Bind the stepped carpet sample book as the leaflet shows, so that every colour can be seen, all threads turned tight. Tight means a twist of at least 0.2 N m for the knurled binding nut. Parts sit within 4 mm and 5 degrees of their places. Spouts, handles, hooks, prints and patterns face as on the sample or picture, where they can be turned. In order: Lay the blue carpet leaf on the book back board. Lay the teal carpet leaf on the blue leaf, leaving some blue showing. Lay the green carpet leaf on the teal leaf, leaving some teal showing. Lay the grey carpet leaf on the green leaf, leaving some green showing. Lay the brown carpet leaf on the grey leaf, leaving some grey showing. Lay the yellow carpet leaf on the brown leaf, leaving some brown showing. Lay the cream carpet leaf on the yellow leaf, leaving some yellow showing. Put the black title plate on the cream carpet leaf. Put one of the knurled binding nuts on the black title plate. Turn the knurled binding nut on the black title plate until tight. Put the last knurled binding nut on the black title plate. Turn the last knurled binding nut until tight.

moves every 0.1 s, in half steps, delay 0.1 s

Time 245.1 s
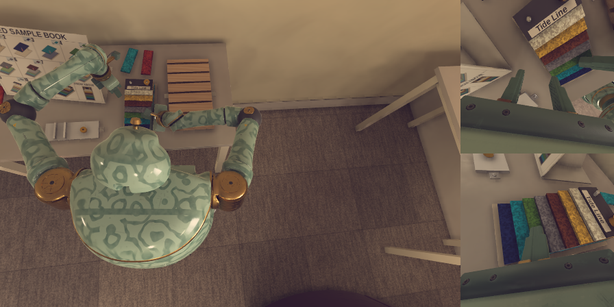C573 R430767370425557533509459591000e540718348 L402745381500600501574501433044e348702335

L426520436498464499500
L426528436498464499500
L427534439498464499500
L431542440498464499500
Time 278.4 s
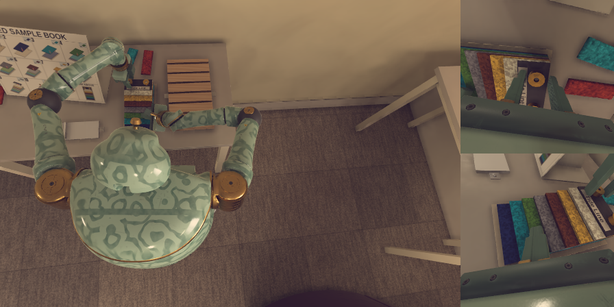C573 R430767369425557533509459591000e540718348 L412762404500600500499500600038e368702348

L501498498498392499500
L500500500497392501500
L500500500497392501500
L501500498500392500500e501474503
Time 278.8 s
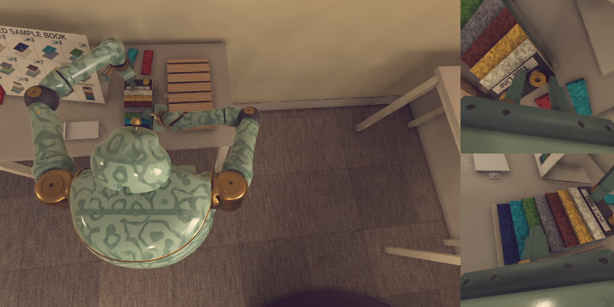C573 R430767369425557533509459591000e540718348 L412762404500600500426500568038e368699348

L501498498500392500500
L500498500498392499500
L500500500498392499500
L500500500498392499500
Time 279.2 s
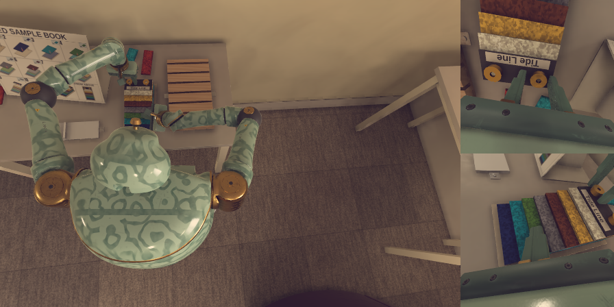C573 R430767369425557533509459591000e540718348 L412762404500600500400500493038e368694348

L501500498498392499500
L500498500500394500500
L501498498500400500500
L500498500500436500500
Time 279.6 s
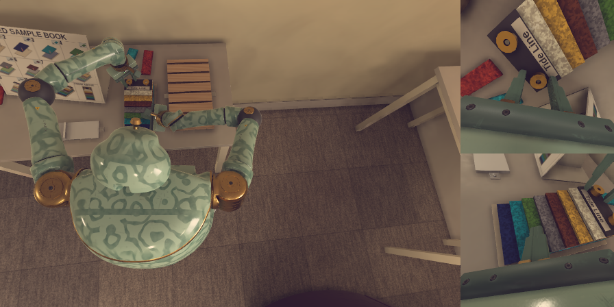C573 R430767369425557533509459591000e540718348 L412762404500600500436500423038e369690349

hold
hold
hold
L501500498500500500462
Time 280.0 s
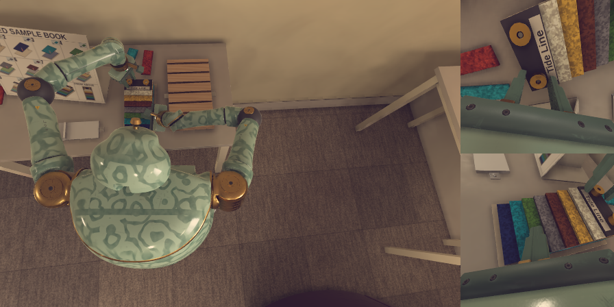C573 R430767369425557533509459591000e540718348 L412762404500600500451500413038e370688349

L499498497500508500500
L501498498500546500500
L501498498500586500500
L501498498500604500500e496516499
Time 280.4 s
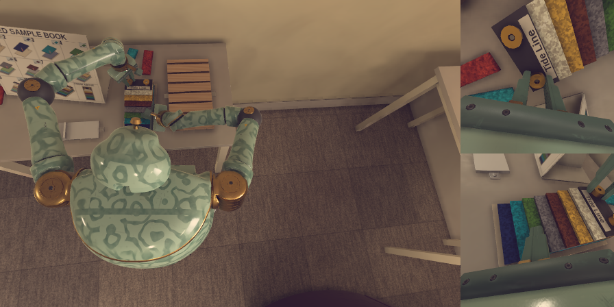C573 R430767370425557533509459591000e540718348 L412762404500600500433500426024e369689349

L500498500502608501500
L500498500503608499500
L500498500503608499500
L500498500503608499500
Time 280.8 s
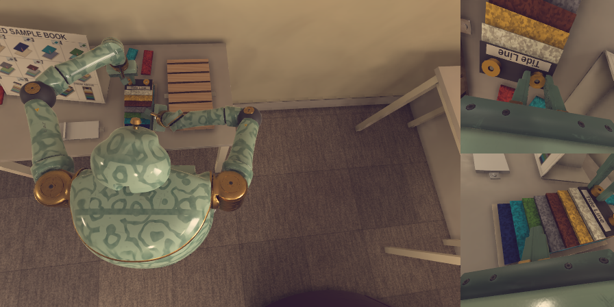C573 R430767370425557533509459591000e540718348 L412762404500600500400500498024e368693348

L500498500502608501500
L500498500502608501500
L503498499502608501500e499512497
L503498499503608499500
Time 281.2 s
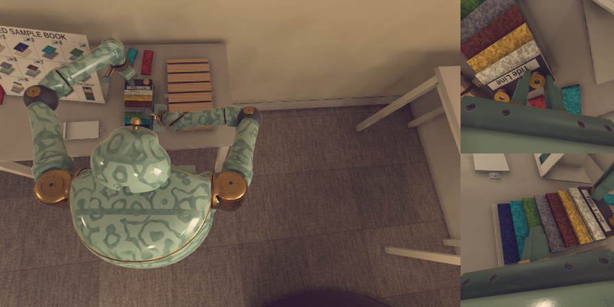C573 R430767370425557533509459591000e540718348 L412762404500600500430500571024e367698348

L503498499503610499500
L501498498502610501500
L501498498502608501500
L501498498502608501500
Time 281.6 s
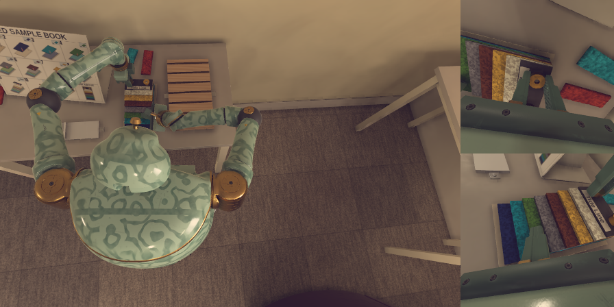C573 R430767370425557533509459591000e540717348 L412762404500600500504500600024e367702348

L501498498503608499500
L501498498503608499500
L501498496503608499500
L501498496503610499500
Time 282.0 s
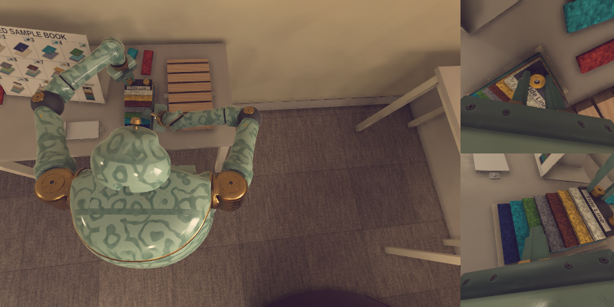C573 R430767370425557533509459591000e540717348 L412762404500600499575501566024e368706347

L501498496503610499500e499510497
L501498496503610499500
L501498498502608501500
L501498498502610501500
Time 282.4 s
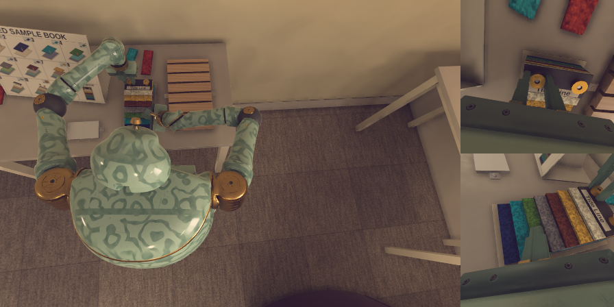C573 R430767369425557533509459591000e540717347 L412762404500600500599500490024e368709347

L501498498502602501500
L501498498502564501500
L501498498500524500500
hold
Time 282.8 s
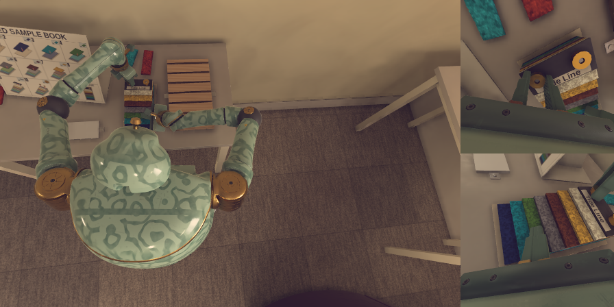C573 R430767369425557533509459591000e540717347 L412762404500600500578500438024e369712346

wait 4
L501498496
hold
hold
L501498496500480500514
L501498496500458500500
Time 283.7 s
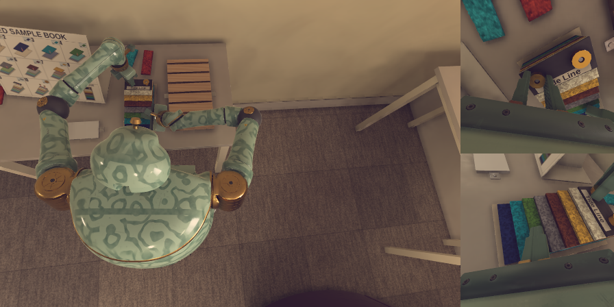C573 R430767369425557533509459591000e540717348 L412762404500600500577500436024e369712346

L499498497498436499500
L500500500498418499500
L500500500500408500500
L500498500500406500500
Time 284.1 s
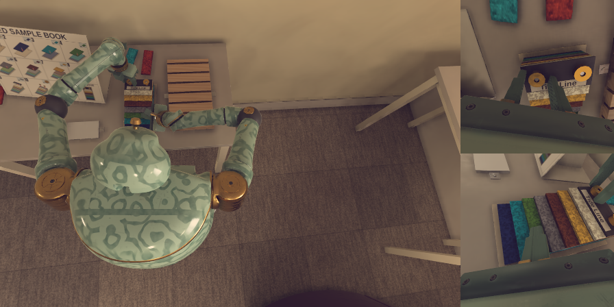C573 R430767369425557533509459591000e540718347 L412762404500600500597500476038e369710346

L500498500498408499500
L500498500498408499500
L501500498498408499500
L501500498498414499500
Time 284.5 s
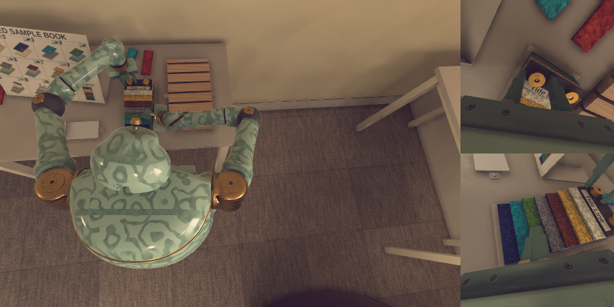C573 R430767369425557533509459591000e540718347 L412762404500600500589500545038e368707347

L500498500499446502500
L500498500
L500500500500498500500
hold
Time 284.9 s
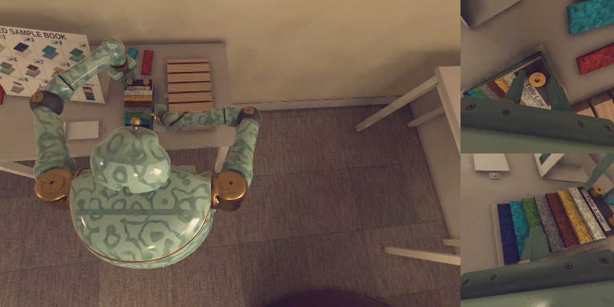C573 R430767369425557533509459591000e540718347 L412762404500600500564500577038e368705347

L500500500500500500462
hold
hold
hold
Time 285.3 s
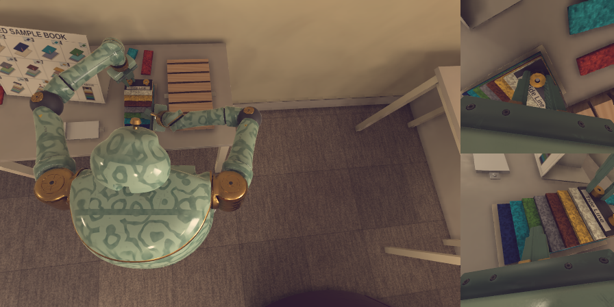C573 R430767369425557533509459591000e540718347 L412762404500600500564500577024e368705347

L498498499500508500500
L498498499500542500500
L498498499500580500500
L500498500502598501500
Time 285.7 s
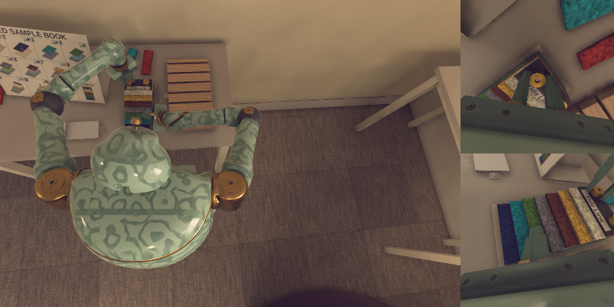C573 R430767369425557533509459591000e540718347 L412762404500600500578500562024e368706347

L500498500503602499500
L500498500503602499500
L500498500503604499500e501508498
L500498500503604499500
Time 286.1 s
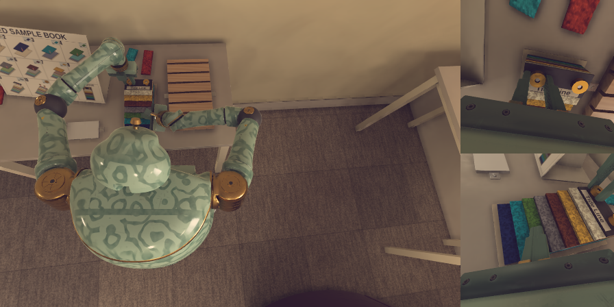C573 R430767369425557533509459591000e540718347 L412762404500600499600500492024e369710346

L500498500502596501500
L500498500502560501500
hold
L500498500500506500500
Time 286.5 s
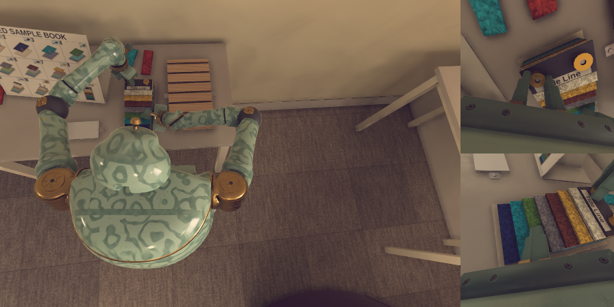C573 R430767369425557533509459591000e540717347 L412762404500600500581500442024e369711346

L500498500500504500500
hold
L500498500500504500500
L500498500500516500500
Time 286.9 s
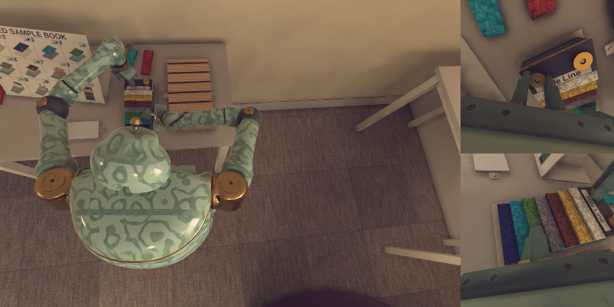C573 R430767369425557533509459591000e540717347 L412762404500600500581500441024e369712346

L500498500500532500500
L500498500500550500500
L500498500502562501500
L501498498503568499500
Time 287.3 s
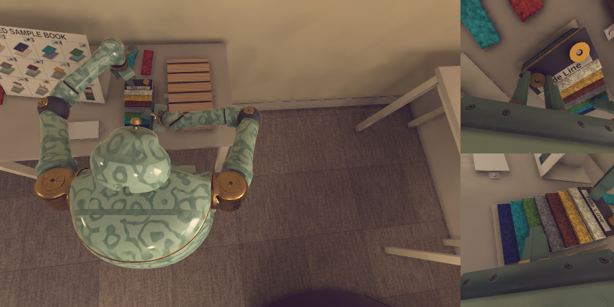C573 R430767369425557533509459591000e540717347 L412762404500600500563500422024e370712346

L501498498503566499500
L501498498500542500500
hold
L503498499500504500500
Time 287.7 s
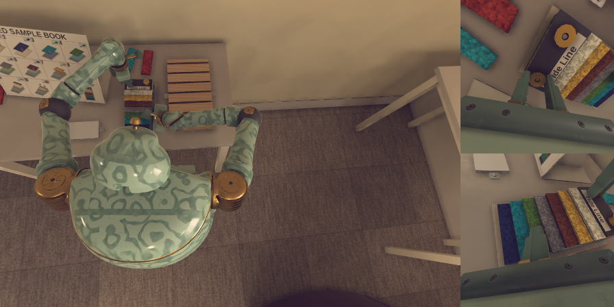C573 R430767369425557533509459591000e540717347 L412762404500600500531500405026e370714346

hold
L503498499500502500534
R500498500
R500494500 L500494500
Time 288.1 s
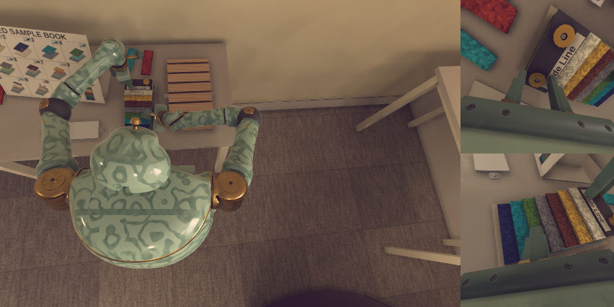C573 R430767369425557533509459591000e540717347 L412762404500600500530500405053e370714346

R501484498 L498482499
R499474497 L499470497
R501464498 L501458498
R500460500 L500452500
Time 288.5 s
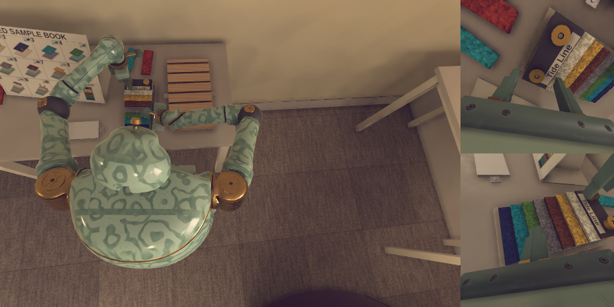C573 R430763369425557533509459591000e541715348 L412757404500600500530500405060e370712346

R500474500 L501468498
hold
hold
hold
hold
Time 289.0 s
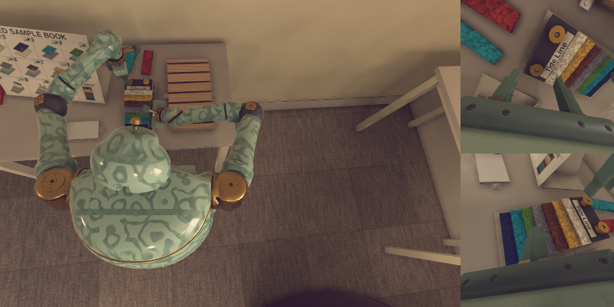C573 R430759370425557533509459591000e541711349 L412752404500600500530500405060e369709347

R520478490500500500540 L498472480
R542456480500500500540 L494444460
R550446476500500500540 L495432450
R547450477500500500520 L494434452
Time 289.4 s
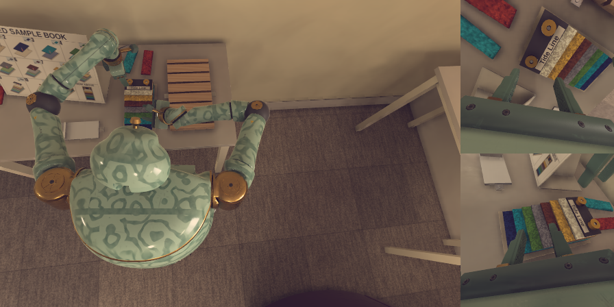C573 R435753367425557533509459591053e545707349 L411745399500600501530501405060e365705346

R539462483 L495448463
R527474488 L496464473
R513486494 L499482485
R503494497 L499492496
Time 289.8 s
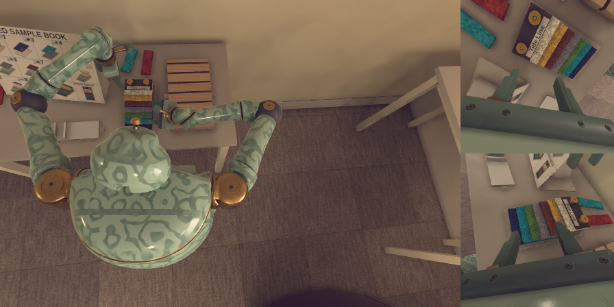C573 R443745364425557533509459591060e554700346 L411735392500600501530501405060e360698344

hold
hold
hold
hold
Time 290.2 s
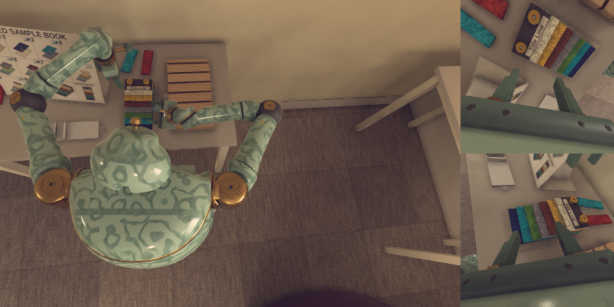C573 R443745364425557533509459591060e554699346 L411734392500600500530500405060e359697344

hold
hold
hold
hold
